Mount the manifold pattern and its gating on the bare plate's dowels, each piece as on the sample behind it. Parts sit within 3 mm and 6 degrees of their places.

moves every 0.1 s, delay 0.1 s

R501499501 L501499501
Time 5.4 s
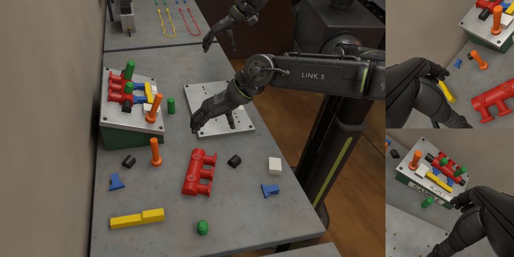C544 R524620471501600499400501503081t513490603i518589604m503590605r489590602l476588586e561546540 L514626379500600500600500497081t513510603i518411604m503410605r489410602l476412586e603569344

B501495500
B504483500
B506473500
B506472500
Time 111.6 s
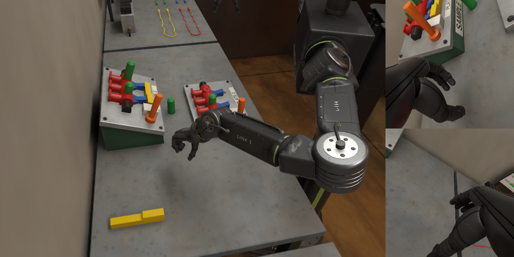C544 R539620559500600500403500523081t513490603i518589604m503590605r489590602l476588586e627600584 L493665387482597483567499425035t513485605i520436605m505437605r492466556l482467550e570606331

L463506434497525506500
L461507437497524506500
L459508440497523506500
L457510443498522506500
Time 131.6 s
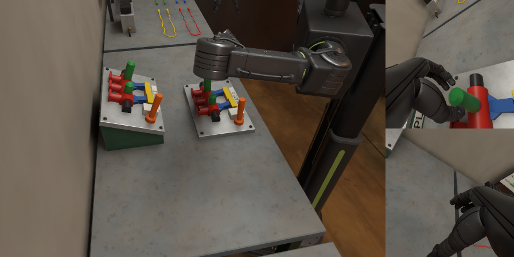C544 R539620559500600500403500523081t513490603i518589604m503590605r489590602l476588586e627601584 L516655489500600500566500425036t513485604i520436605m505436605r491465549l482466545e514589401

L529465472r501501503l501501502
L534463467l501501502
L534464466r500500502
L531469470l500500501e513476477
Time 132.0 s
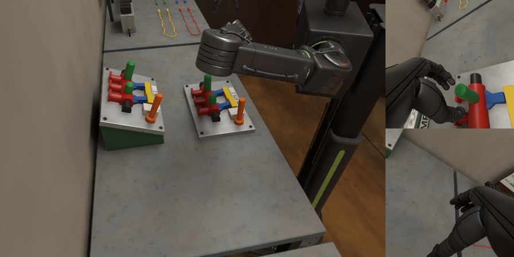C544 R539620559500600500403500523081t513490603i518589604m503590605r489590602l476588586e627601584 L524644482500600501566501425038t513486604i520436605m505436605r492467554l482468548e516581394

L522479479
L512488488r500500501
Ll500500501
hold
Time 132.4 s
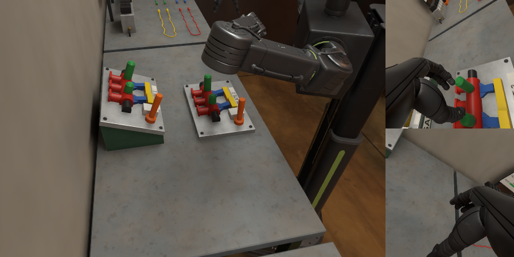C544 R539620559500600500403500523081t513490603i518589604m503590605r489590602l476588586e627601584 L532636475500600501566501425038t513486604i520436605m505436605r492466555l482468549e519575387

hold
hold
hold
hold
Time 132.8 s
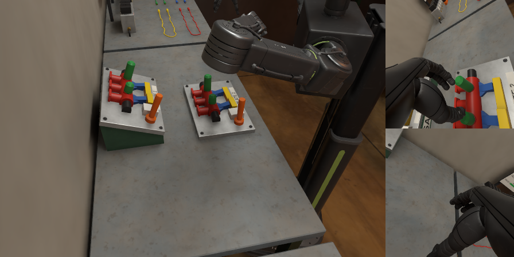C544 R539620559500600500403500523081t513490603i518589604m503590605r489590602l476588586e627601584 L532636474500600500566500425038t513486604i520436605m505436605r492467555l482468550e520575387

hold
L501500499
hold
hold
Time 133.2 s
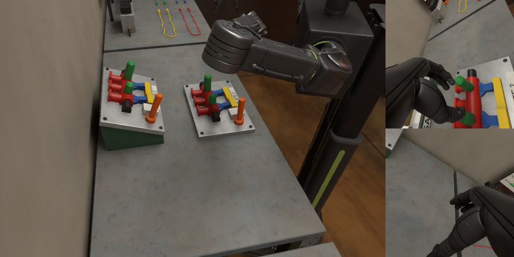C544 R539620559500600500403500523081t513490603i518589604m503590605r489590602l476588586e627601584 L532636474500600500566500425038t513486604i520436605m505436605r492467555l482468550e520575387

done
